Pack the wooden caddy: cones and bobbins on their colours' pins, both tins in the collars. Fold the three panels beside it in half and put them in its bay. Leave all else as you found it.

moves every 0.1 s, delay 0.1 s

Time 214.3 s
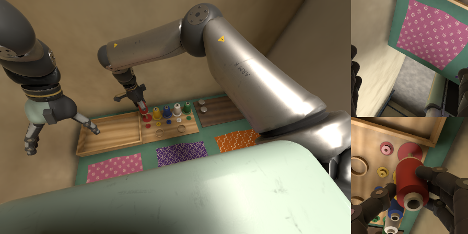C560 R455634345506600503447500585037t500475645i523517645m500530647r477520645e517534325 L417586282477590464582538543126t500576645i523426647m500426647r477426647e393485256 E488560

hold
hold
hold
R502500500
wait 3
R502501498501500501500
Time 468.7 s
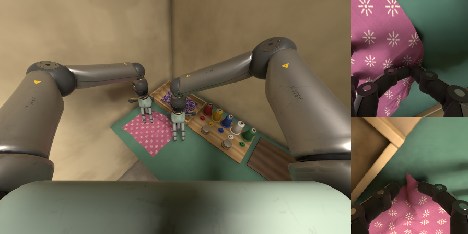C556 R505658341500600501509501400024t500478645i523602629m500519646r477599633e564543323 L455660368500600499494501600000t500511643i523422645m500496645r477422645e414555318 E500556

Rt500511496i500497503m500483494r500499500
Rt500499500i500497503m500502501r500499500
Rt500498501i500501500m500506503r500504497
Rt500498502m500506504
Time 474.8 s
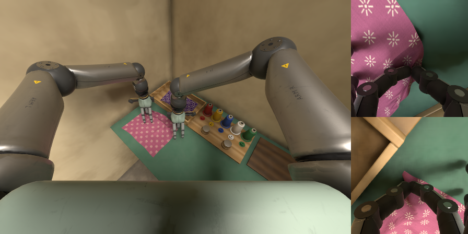C556 R505657341500600501509501400000t500494645i523578645m500505648r477583643e563543323 L455660368500600499494501600000t500511643i523422645m500496645r477422645e414555318 E500556

R495501499498500500500t500484500i500518488m500516499r500516488e493498500
R495501500498499501500i500513491
R497500500i500508493r500509493
R499500500500500500500t500496500i500505496
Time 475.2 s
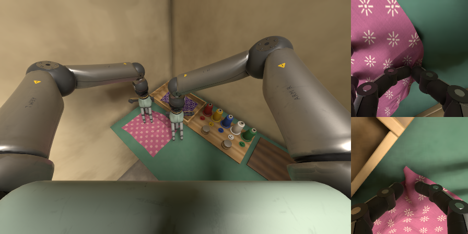C556 R503657341500600498509498400018t500481645i523598633m500517646r477598633e561542323 L455659368500600499494501600000t500511643i523422645m500496645r477422645e414555318 E500556

hold
hold
hold
R501502499
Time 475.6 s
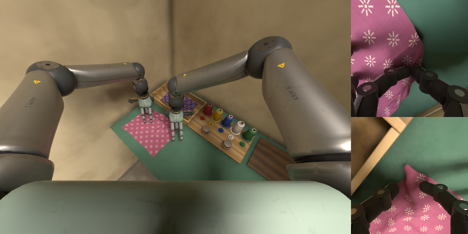C556 R503657341500600498509498400026t500477645i523603629m500521647r477603629e561542323 L455659368500600499494501600000t500511643i523422645m500496645r477422645e414555318 E500556

R501503499
R500505499
R500506499
R500506499
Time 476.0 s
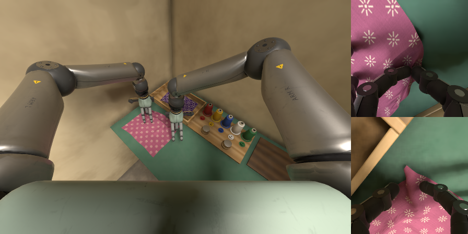C556 R503659341500600498509498400026t500477645i523603629m500521647r477603629e560543323 L455659368500600499494501600000t500511643i523422645m500496645r477422645e414555318 E500556

R500504499
hold
R501501499
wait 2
R500501499
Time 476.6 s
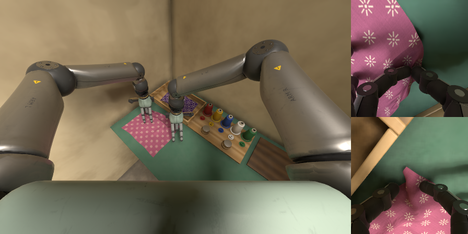C556 R503660341500600498509498400026t500477645i523603629m500521647r477603629e560544323 L455659368500600499494501600000t500511643i523422645m500496645r477422645e414555318 E500556

R500502499t500502500m500498500
Rm500496499
Rt500507498i500498502m500488496r500498502
Rt500513496i500495505m500481493r500494505
Rt500512496i500493506r500493506
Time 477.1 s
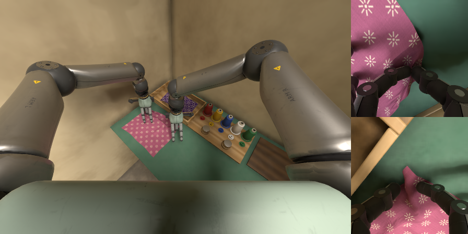C556 R503660341500600498509498400015t500481644i523602630m500514645r477602630e560545323 L455659368500600499494501600000t500511643i523422645m500496645r477422645e414555318 E500556

Rt500511496i500493506m500487495r500494505
Rt500496502i500504496m500510505r500504496
Rt500496502m500506504
Rt500502500i500504497m500498500r500502498
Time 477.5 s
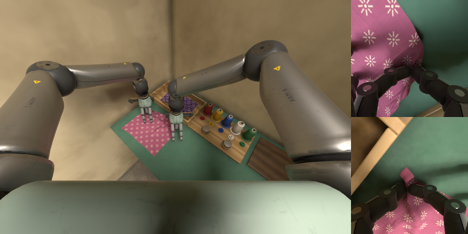C556 R503660341500600498509498400003t500487643i523597634m500508644r477598633e560545323 L455659368500600499494501600000t500511643i523422645m500496645r477422645e414555318 E500556

Rt500508498i500499501m500487495r500494505
Rt500509497i500495503m500486494r500494505
Rt500510496i500493505m500487494r500494505
Rt500510496i500494505m500486493r500493505
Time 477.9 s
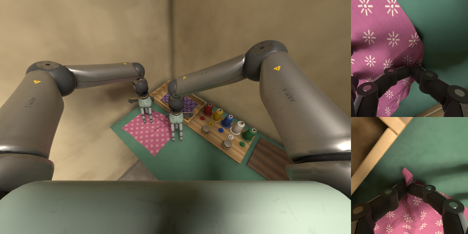C556 R503660341500600498509498400000t500489643i523595636m500505643r477595635e560545323 L455659368500600499494501600000t500511643i523422645m500496645r477422645e414555318 E500556

Ri500493504r500493504
R500499499t500510496i500493504r500493504
Ri500494504m500485493r500493504
Ri500493504r500493504
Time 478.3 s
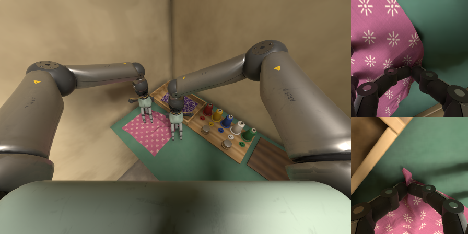C556 R503660341500600498509498400000t500489643i523587641m500505643r477587640e560545323 L455659368500600499494501600000t500511643i523422645m500496645r477422645e414555318 E500556

Rt500511496r500493504
Ri500498501
Ri500498501m500485492r500496501
Rt500512495m500484492
Rr500498500
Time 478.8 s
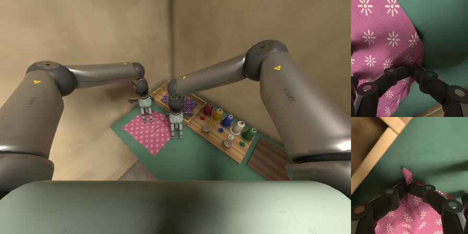C556 R503660341500600498509498400000t500489644i523581644m500505644r477578645e560544323 L455659368500600499494501600000t500511643i523422645m500496645r477422645e414555318 E500556

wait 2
R501499499i500499500 L501498500
R501497499500501500500 L501496500501501500500
R500495499i500499500 L501492501502502501500
R500494499500501500500i500498500 L501488502502503501500
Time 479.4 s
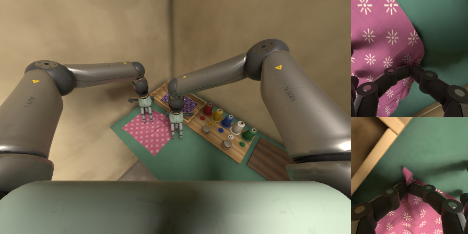C556 R503659341500600498508498400000t500489644i523579645m500505644r477577645e560544323 L455658369500600500495500600000t500511643i523422645m500496645r477422645e414555318 E500556

R500492499501502501500 L503484504502504501500
R500490499501503501500 L503480506503504501500
R500488499501503500500 L504474507503505501500
R500486499501503500500 L504469508504507502500
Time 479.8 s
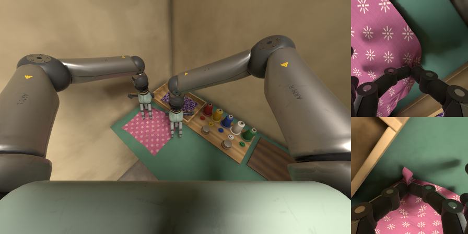C556 R502655341499600499505499400000t500489644i523577645m500505644r477577645e562542323 L456650371498600504501496600000t500511643i523422645m500496645r477422645e413551318 E500556

R499482499501503501500 L504473506504508503500
R500479499501504501500 L504479505505508503500
R501477500501505501500 L504482504505509503500
R500474501502505501500 L503481504506510503500
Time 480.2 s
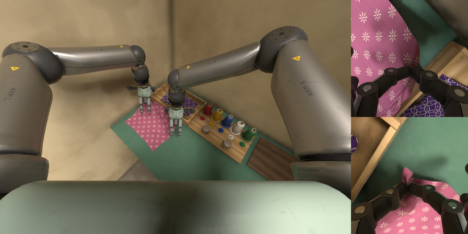C556 R502647341498600501500501400000t500490644i523577645m500505644r477577645e564537322 L458639374495599511513490599000t500511643i523422645m500496645r477422645e413543318 E500556

R501475501502505501500 L504478504506511503500
R502477501503505502500e509484496 L505476504506512503500
R503474502504505502500e511482495 L505473505507513504500
R504471503503506502500e512481494 L505472505508513504500
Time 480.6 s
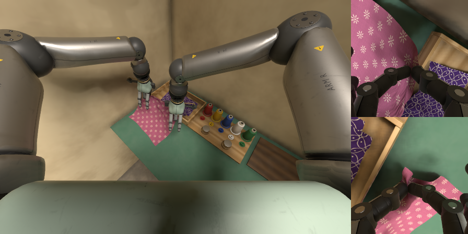C556 R503636342496600505492505400000t500490644i523577645m500505644r477577645e568531321 L460629377494598521531482593000t500511643i523422645m500496645r477422645e413537317 E500556

R505467504503506502500 L506471506508513504500
R505465504504507502500 L506472507508513504500
R505466504504507502500 L507474507507514505500
R506467505504506502500 L508476507507514505500
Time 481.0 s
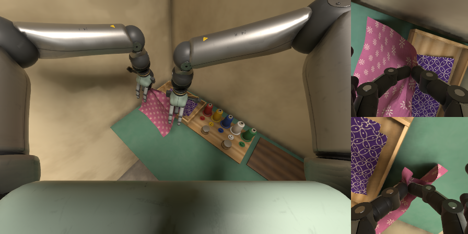C556 R504621344493599511482510402000t500490644i523577645m500505644r477577645e574522318 L462616381493594534550474582000t500511643i523422645m500496645r477422645e411530315 E500556

R507469507504506503500 L509476509506514506500e506483497
R508472508504506503500 L509479509505513506500e509484498
R510475509503506502500m500483491 L510481510504513507500
R510477509503506502500 L509483509504513507500
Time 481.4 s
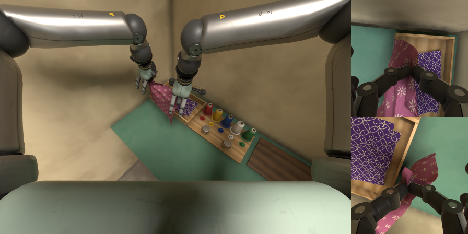C556 R508607348491598518472515405000t500490644i523577645m500505644r477577645e580516314 L466606385493590543569473568000t500511643i523422645m500496645r477422645e414523314 E500556

R509481509503505502500 L509485508504512506500
R509483509503504501500 L508486509504511505500
R509485509502504501500e507491493 L507488508503510505500
R508486508502504502500 L507488507503509505500
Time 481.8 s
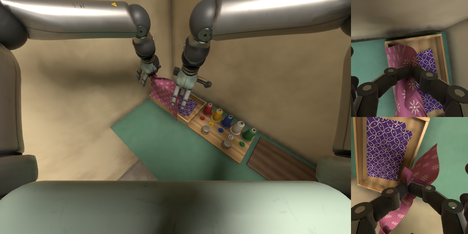C556 R512599352490597523465518408000t500490644i523577645m500505644r477577645e585512311 L469600390493587549582477553000t500511643i523422645m500496645r477422645e417518313 E500556

R507488506502504501500 L506489505503508504500
R507489506502503501500 L505491505503507504500
R505490505502503501500 L504492504502507503500
R504492504502503501500 L504493504502506502500
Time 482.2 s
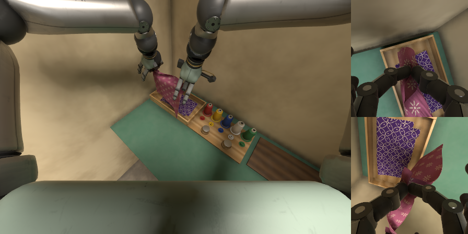C556 R515593356489596526460520410000t500490644i523577645m500505644r477577645e588509308 L472595393493585553589481542000t500511643i523422645m500496645r477422645e420516313 E500556

R503493503 L504494503502504502500
R503495502501501500500 L503496502501503502500
R503496502 L502497501501503502500
R502498501501501501500 L501498500
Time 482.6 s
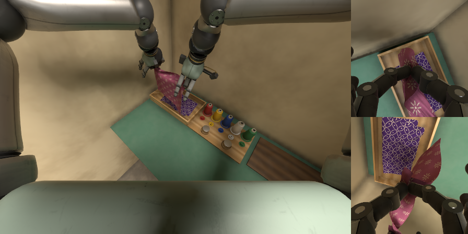C556 R516590357489595528457521412000t500490644i523577645m500505644r477577645e589508307 L473592394494584555592483536000t500511643i523422645m500496645r477422645e421515313 E500556

L500500499500501500500
R500500498500500500500
hold
L500500499
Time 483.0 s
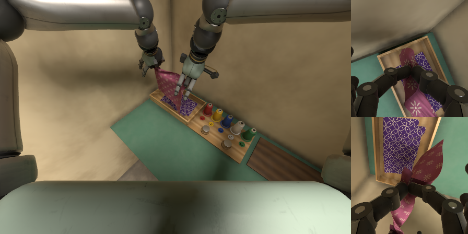C556 R516590358489595528457521412000t500490644i523577645m500505644r477577645e590508307 L473592395495583555592483534000t500511643i523422645m500496645r477422645e421514313 E500556

R500501499
hold
hold
hold
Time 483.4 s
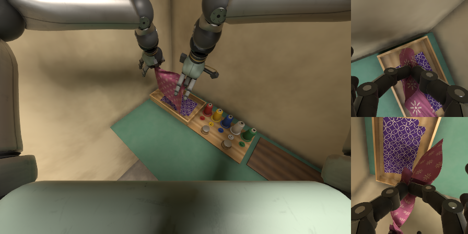C556 R516590358489595528457521412000t500490644i523577645m500505644r477577645e590508307 L474592395495583555592483534000t500511643i523422645m500496645r477422645e421514313 E500556

hold
hold
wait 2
R500501499500501500500 L500501499500499499500
L499501499500497498500
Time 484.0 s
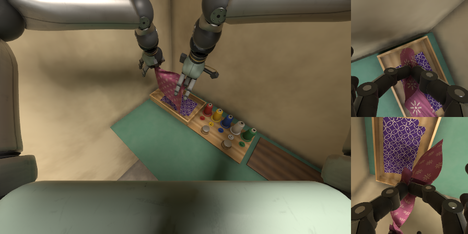C556 R516590358489595528457521412000t500490644i523577645m500505644r477577645e590508307 L474592395495583555592483534000t500511643i523422645m500496645r477422645e421514313 E500556

R500501499500502500500 L499501499500495497500
R500501498499503501500 L499501499500493496500t500489495
R500501498499503501500 L499501500501492494500
R501501498499504500500 L500501500501490493500
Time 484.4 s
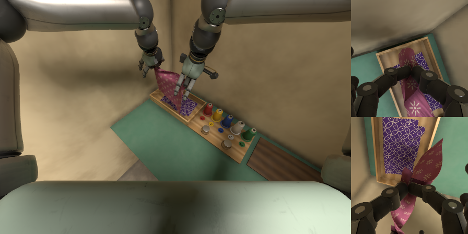C556 R516590358489595528454520413000t500490644i523577645m500505644r477577645e590509307 L473592395495584554589479541000t500511643i523422645m500496645r477422645e421515313 E500556

R501502498499505500500 L499502500500489492500
R500502498499506501500 L499502500500488492500
R500502498499506501500 L498502500500487491500
R501502498499506501500 L498502500500487491500
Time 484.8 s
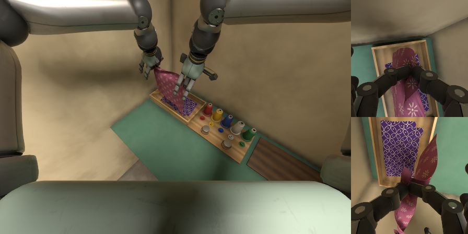C556 R517591357490596527448518417000t500490644i523577645m500505644r477577645e589509308 L473593395495584554578469554000t500511643i523422645m500496645r477422645e419517313 E500556

R501502498499505501500 L498502500500488492500
R501502498500504501500 L499501500500489493500
R501502498500504500500 L499502500500491494500
R501501498499503500500 L499502500501493495500
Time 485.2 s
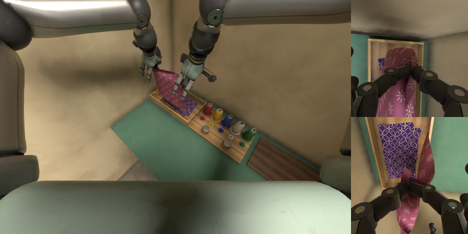C556 R517591357491596527441517421000t500490644i523577645m500505644r477577645e589510308 L473593395496585553562460568000t500511643i523422645m500496645r477422645e418519314 E500556

R500501498499502500500 L498501500501494496500
L499500499500496497500
R501501498500501500500
hold
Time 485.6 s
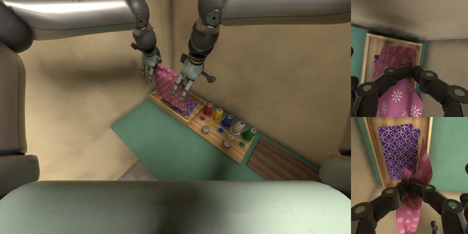C556 R517591357492596526439516423000t500490644i523577645m500505644r477577645e588510308 L472594395497585553553456573000t500511643i523422645m500496645r477422645e417521314 E500556

hold
hold
hold
hold
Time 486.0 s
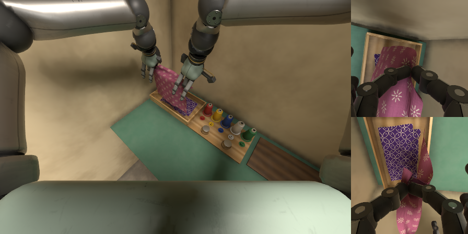C556 R517592357492596526438516423000t500490644i523577645m500505644r477577645e589510308 L472594395497585553553456573000t500511643i523422645m500496645r477422645e417521314 E500556

R500503498 L499504500
R500507498 L499508500
R500513499 L499514500
R500518500e500506503 L500519500501500501500e503506503
R501524500e501509504 L502526501e505509505
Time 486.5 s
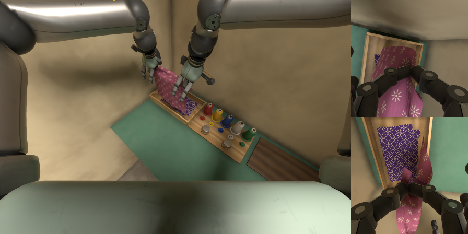C556 R517594357492596526438516423000t500490644i523577645m500505644r477577645e588511309 L472597396497585553553456573000t500511643i523422645m500496645r477422645e417522315 E500556

R503529502500499501500e503514506 L504530504
R509531508498499501500 L509531509501503502500
R515530515497499502500 L513528515501505504500
R517527518496499502500 L515526516501507505500
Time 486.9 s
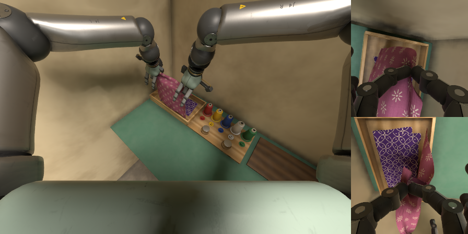C556 R518606359491596525439514422000t500490644i523577645m500505644r477577645e589517312 L474609398496584554555457572000t500511643i523422645m500496645r477422645e421528318 E500556

R517523516496499502500 L515523515502507505500
R513519512496499502500 L511518512502506505500
R510515510497499501500 L508514509502505504500
R507510507498499501500 L505510506501503502500
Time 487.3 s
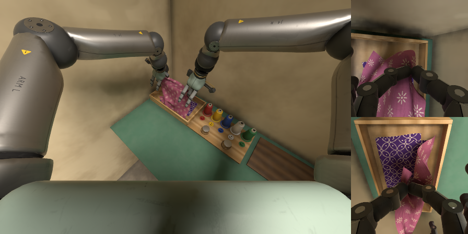C556 R524616366488597518439507421000t500490644i523577645m500505644r477577645e592524313 L480619405495583555565460565000t500511643i523422645m500496645r477422645e430534321 E500556

R505508504 L504507504501502501500
L502503502
hold
hold
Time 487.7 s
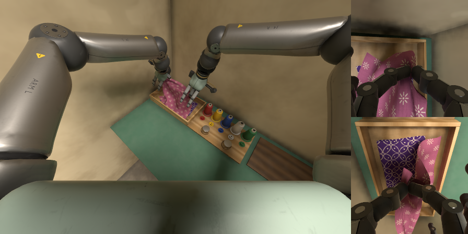C556 R527619368486598516440505420000t500490644i523577645m500505644r477577645e593527314 L482622407495582556568461562000t500511643i523422645m500496645r477422645e433536322 E500556

hold
hold
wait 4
R502500501 L501500501500501500500
R505500504 L504500504500502500500
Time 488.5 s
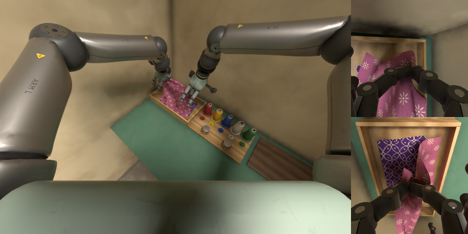C556 R527619368487598517440505420000t500490644i523577645m500505644r477577645e593527314 L482622407495582557568461562000t500511643i523422645m500496645r477422645e433536322 E500556

R509501508499500500500 L508501507501503500500
R512501512499500501500 L511501510502503500500
R514500516499500501500 L513501514502504500500
R516500517 L516500515502505500500
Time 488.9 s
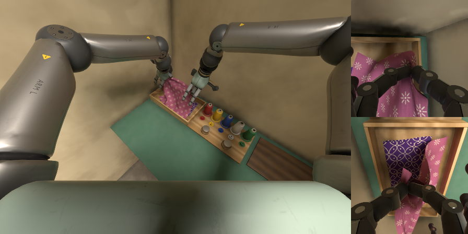C556 R530619372486598516440504420000t500490644i523577645m500505644r477577645e593527314 L486622411498582558570460559000t500511643i523422645m500496645r477422645e436537322 E500556

R515500516499500501500 L514500514503504500500
R513500513 L512500512503504500500
R509501509 L509500508
R505501505 L505500505501502500500
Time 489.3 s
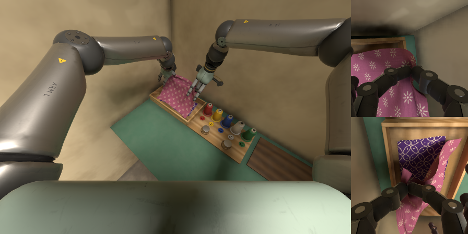C556 R537619380485598514440502420000t500490644i523577645m500505644r477577645e593528314 L492622417501580560574459553000t500511643i523422645m500496645r477422645e443540323 E500556

R502500502 L502500501
hold
L500500499
hold
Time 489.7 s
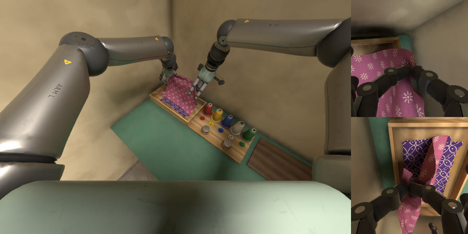C556 R538619381485598514440502420000t500490644i523577645m500505644r477577645e593528314 L494622419502580561575458552000t500511643i523422645m500496645r477422645e445540323 E500556

hold
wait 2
R498501498 L498502497500501501500
R497503496499499501500 L496503496500502502500
R495505493e498500501 L494505494500503504500
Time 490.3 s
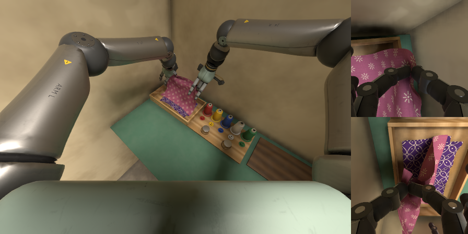C556 R538619381485598514440502420000t500490644i523577645m500505644r477577645e593529314 L493622418502580560576459551000t500511643i523422645m500496645r477422645e444540323 E500556

R493507492499500501500e498500501 L492507491500504506500
R493507491499500501500 L492508490500505507500
R494508491499499501500 L492507490500505507500
R495506493 L493506492500504505500
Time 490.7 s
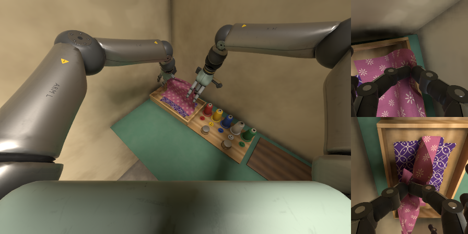C556 R535622378483598512441499420000t500490644i523577645m500505644r477577645e593529314 L490625415499580560582466546000t500511643i523422645m500496645r477422645e443539323 E500556

R496504495 L495504495501503503500
hold
L499501499500500501500
L500500499
